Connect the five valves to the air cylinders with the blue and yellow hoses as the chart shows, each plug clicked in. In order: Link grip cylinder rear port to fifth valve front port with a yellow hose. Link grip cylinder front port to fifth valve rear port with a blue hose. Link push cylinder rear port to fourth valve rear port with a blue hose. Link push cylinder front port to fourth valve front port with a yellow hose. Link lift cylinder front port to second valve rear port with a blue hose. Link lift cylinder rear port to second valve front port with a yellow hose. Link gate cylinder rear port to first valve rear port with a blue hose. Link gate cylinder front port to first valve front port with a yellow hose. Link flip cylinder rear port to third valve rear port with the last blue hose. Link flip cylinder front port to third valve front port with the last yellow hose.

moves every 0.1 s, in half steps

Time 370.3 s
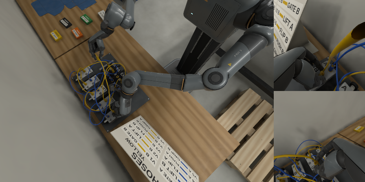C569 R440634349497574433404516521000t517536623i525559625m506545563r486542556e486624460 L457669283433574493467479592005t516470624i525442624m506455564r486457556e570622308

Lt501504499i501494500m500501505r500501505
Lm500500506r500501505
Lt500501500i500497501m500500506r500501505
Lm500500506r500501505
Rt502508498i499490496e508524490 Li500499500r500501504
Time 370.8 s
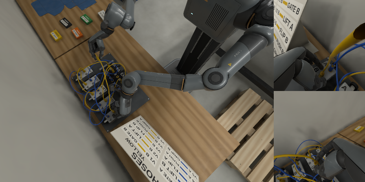C569 R439634349497574433404516521000t517536623i525559625m506545563r486542556e486624460 L457669283433574493467479592011t517473623i525435625m506456572r487459564e570622308

Re517548477 Lt500499500m500500503r500501503
Re523558469 Li500499500r500501502
Re527558466 Lm500500501
R500502500i499492497e528556464
R502502501e528550464 L502498500
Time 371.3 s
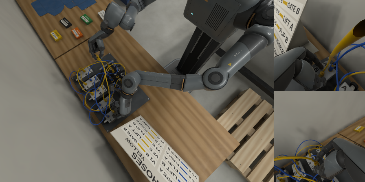C569 R440634349498574433403516521000t516535623i525558624m506545563r486542556e491638453 L457669283433574493467479592011t517473623i525434625m506456575r487460567e570622308

R506502500500502500500e520532474 L513490501e511492485
R512500497500504500500 L521478503
R518500498500506500500 L525460500
R524502496500508500500 L523444500
R526502496500508500500 L515424500
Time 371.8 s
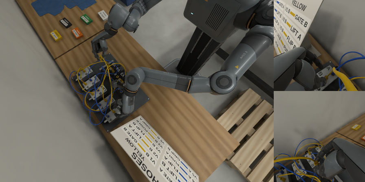C569 R444635348494574433405516526000t516535623i525558624m506545563r486542556e495643449 L462660284433574493467479592011t517473623i525434625m506456575r487460567e575620303

R530502495500510500500 L507410502500502500500e507464480
R537502493498514499500 L514404507500508502500e517458471
R549504492498516499500 L526410512501514506500
R557504490498518500500 L544436518502522510500
R561506489498520500500 L557462523501528514500
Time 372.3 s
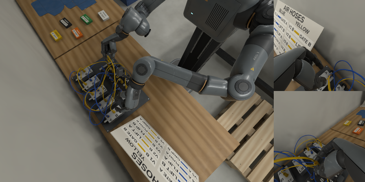C569 R455636346485573433409517539000t516535623i525558624m506545563r486542556e498646445 L469638287429571502480477595011t517472623i525434625m506456575r487460567e583613294

R553512491498524499500t503511496i499490496 L565478529502532516500
R544520495500528498500t503514496i499488496 L567482535502534516500e600504464
R532530502498532499500t503516495i499486495 L566482539501532514500e596496472
R520536507498534499500t504517494i499484493 L561484538501530512500e590494479
R516534506498536499500t504514495i499485494e517512477 L558490533503528512500
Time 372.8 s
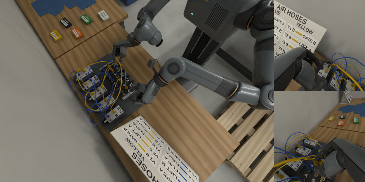C569 R464643346468571438424519562000t516536623i525558624m506545563r486542556e503651437 L486633298424561524510475596011t517472623i525435625m506456575r487460567e608614286

R517528504498536499500t503508498i499491497e523514467 L554496526502526510500
R521522501496536499500e564540444 L548504517502524510500
R523520502498536499500e610558423 L546510509502522510500
R525516502498536499500t503510497i499490496e622546420 L545512505502522510500
R525516500498536499500t503512496i499488495e606522428 L544516503501522510500
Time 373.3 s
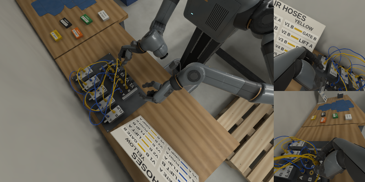C569 R469648347450570449448523582000t516535624i525558624m506545563r486542556e522661422 L499635302426554541532475591011t517472623i525435625m506456575r487460567e629611285

R515526494498534499500t504514495i499486494e573506444 L546520503501522510500
R503538489500530498500t504516494i499485493e540498461 L546522503502522510500
R487546483500520500500t504514495i499487495e502494485 L540518504502520508500
R476550479t503508497i499492497e474492504 L532514502500516506500
R473544484t501510497e475496508 L521510503499512504500
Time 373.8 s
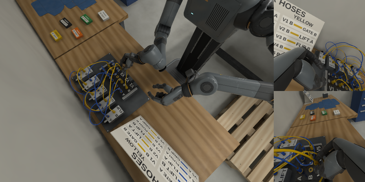C569 R467659344442570459465524590000t516536623i525558624m506545563r486542556e530661414 L510639303431548554549478584011t517472623i525435625m506456575r487460567e644606288

R479532491t502512496i499489496e489498505 L513508503501508504500
R490516494498500500500t502514495i499487495e496500501 L508504500
Rt502509498i499492498
hold
Rt503508498i499492497
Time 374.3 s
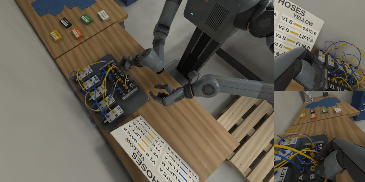C569 R465662342441569458465525590000t515536623i525559625m506545563r486542556e528661415 L511640304431547556552478583011t517472623i525435625m506456575r487460567e646605289

Rt503509498i499491497
hold
R498500499
R486504493496500499500
R475508490491500498500
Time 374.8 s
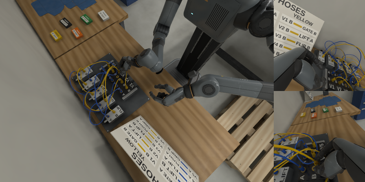C569 R463662342442569457465527590000t515536623i525559625m506545563r486542556e528660415 L511640304431547556552478583011t517472623i525435625m506456575r487460567e646605289

R472512488491500498500
R479514491492500500500
R488512493
R495514497
R498512500
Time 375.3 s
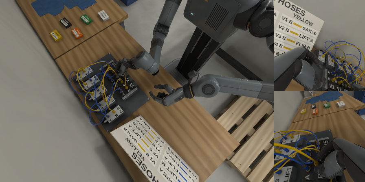C569 R459666339442567454465531588000t515536623i525559625m506545563r486542556e527660414 L511640304431547556552478583011t517472623i525435625m506456575r487460567e646605289

R500510500
R500510500
R500510500
R500512502t502511497i499489496
R500512500t503513496i499487495
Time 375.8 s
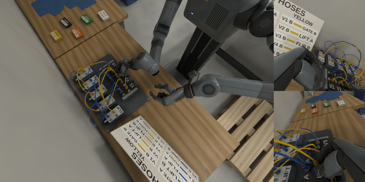C569 R459667340442566453465531588000t516536624i525558625m506545563r486542556e528660415 L512640304431547556552478583011t517472623i525435625m506456575r487460567e646605289

R498512500t503515495i499485494
Rt503518493i499483493
Rt503520492i498482492
Rt503522492i498480491 L498500500
Rt504521492
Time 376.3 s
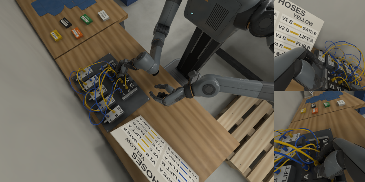C569 R459668339442566453465531588000t515537623i524558624m506545563r486542556e528661415 L512640304431547556552478583011t517472623i525435625m506456575r487460567e646605289

hold
hold
hold
hold
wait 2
R498512500
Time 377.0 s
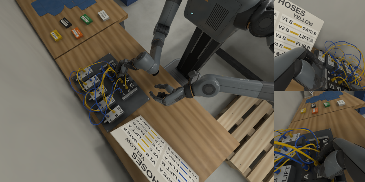C569 R459668339442566453465531588000t515537623i524558624m506545563r486542556e528661415 L512640304431547556552478583011t517472623i525435625m506456575r487460567e646605289

R498514500
R498516500
R498520500
R498522500
R498524500
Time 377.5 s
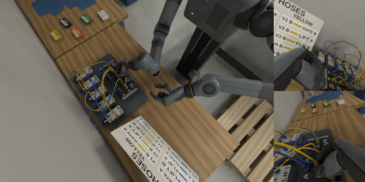C569 R459668339441566453465531588000t515536623i524557624m506545563r486542556e529661416 L512640304431547556552478583011t517472623i525435625m506456575r487460567e646605289

R496526501
R496526501
R496524499
R498522500
hold
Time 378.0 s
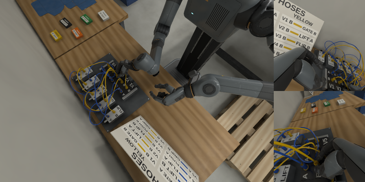C569 R459670339441565453465531588000t515536623i524557624m506545563r486542556e529661416 L512640304431547556552478583011t517472623i525435625m506456575r487460567e646605289

hold
hold
hold
hold
hold
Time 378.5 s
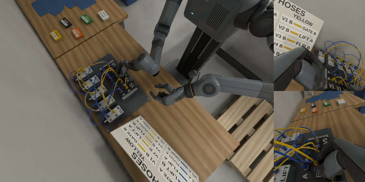C569 R459670339441565453464531588000t515536623i524557624m506545563r486542556e529661416 L512640304431547556552478583011t517472623i525435625m506456575r487460567e646605289

hold
R498512500
R498502500
R498496500
R498490500
Rt504514495i499487495m500500503r500499503
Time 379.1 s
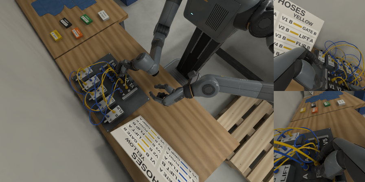C569 R459669339442567454465531588000t514537623i524557624m506545563r486542556e529661415 L511640304431547556552478583011t517472623i525435625m506456575r487460567e646605289

Rt504501499i500499499m500500506r500499505
Rt504492500i501507500m500499510r500498510
R500494502t504490500i501508500m500499509
Rt503491501i501508501m500500506
Rt500495501i500504501r500500502
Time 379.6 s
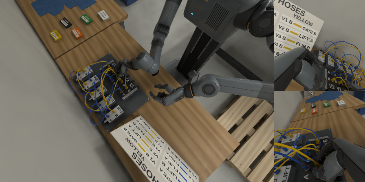C569 R459668340442567453465531588010t517528623i525565625m506543574r487540566e528660415 L511640304431547556552478583011t517472623i525435625m506456575r487460567e646605289

Rt500499500i500501500
R502500501i500499500
R510490508
R520478514e501504510
R532462521
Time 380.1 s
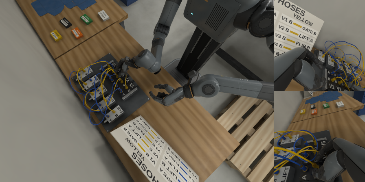C569 R462665342442567453465531588011t517527623i525565625m506544575r487540567e529661416 L511640304431547556552478583011t517472623i525435625m506456575r487460567e646605289

R538450528
R538434529498496500500
R535426530499488502500
R513438526497476503500e488506528
R490458519495468503500e481506540
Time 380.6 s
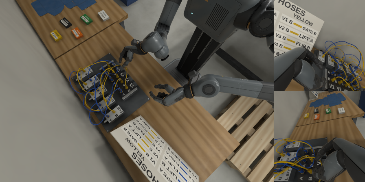C569 R469648348447565445453532582011t517527623i525565625m506544575r487540567e530663420 L512640304431547556552478583011t517472623i525435625m506456575r487460567e646605289

R476474512495464505500e480508544
R471482507493464506500e481506548
R468484504493462506500e465500558
R467484506493462506500e460494564
R465486507493462506500e471496557
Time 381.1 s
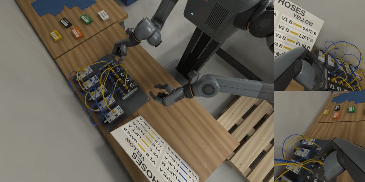C569 R462643350467559427427533560011t517527623i525565625m506544575r487540567e522663434 L511640304431547556552478583011t517472623i525435625m506456575r487460567e646605289

R462486505493464506500e481496546
R457484503493464506500e481492538
R452480504493462504500
R451478519493462504500
R456482538493462506500
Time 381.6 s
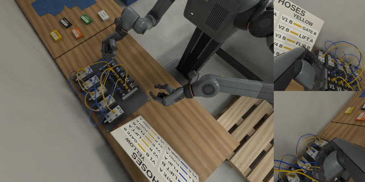C569 R451638352492554416410532529011t517527623i525565625m506544575r487540567e516661445 L511640304431547556552478583011t517472623i525435625m506456575r487460567e646605289

R475490566493462506500
R496498590493464506500
R511502602495464505500
R516506605495464505500
R519508607495464505500
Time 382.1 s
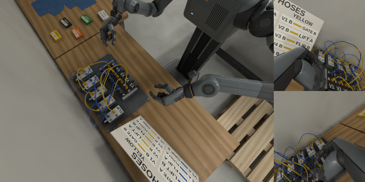C569 R453638376518550415404527496011t517527623i525565625m506544575r487540567e523661467 L511640304431547556552478583011t517472623i525435625m506456575r487460567e646605289

R520510604495464503500
R520508596495468503500
R519506584495472503500
R515506566497476503500
R510506549498482500500
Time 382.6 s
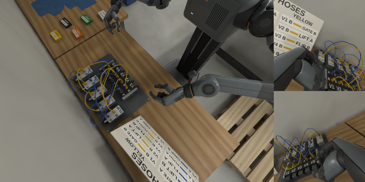C569 R458640398537547420407522470011t517527623i525565625m506544575r487540567e533658482 L511640304431547556552478583011t517472623i525435625m506456575r487460567e646605289

R504504526
hold
R500500500500498500500
hold
hold
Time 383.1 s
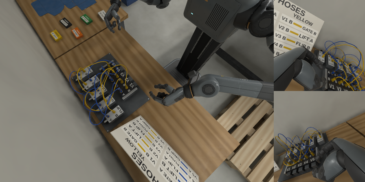C569 R458640400540547421408522467011t517527623i525565625m506544575r487540567e534657483 L511640304431547556552478583011t517472623i525435625m506456575r487460567e646605289

hold
hold
hold
hold
hold
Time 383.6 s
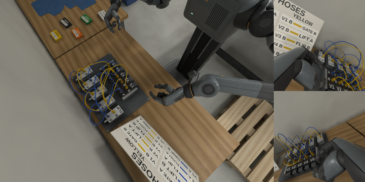C569 R458640400540547421408522467011t517527623i525565625m506544575r487540567e534657483 L511640304431547556552478583011t517472623i525435625m506456575r487460567e646605289

hold
hold
hold
hold
hold
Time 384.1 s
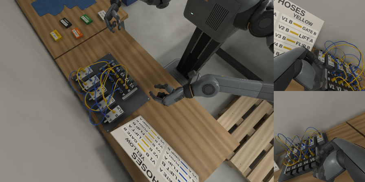C569 R458640400540547421408522467011t517527623i525565625m506544575r487540567e534657483 L511640304431547556552478583011t517472623i525435625m506456575r487460567e646605289

done
